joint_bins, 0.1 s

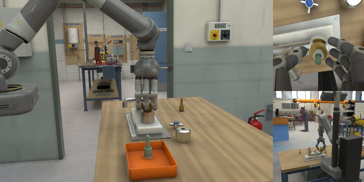R joints -13 34 -35 99 6 64 64, 599 -130 123, 0 0 -100, -39 -92 0, 56, tips 0 -41 176, 30 31 178, 0 39 178, -30 31 178. Torso joints 791. Camera 304 -1018 349, 27 95 -19, 96 -28 -3

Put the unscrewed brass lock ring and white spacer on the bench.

119 133 116 127 135 133 168 94 128 128 128 128 128 128 128 128 128 128 128 128 128
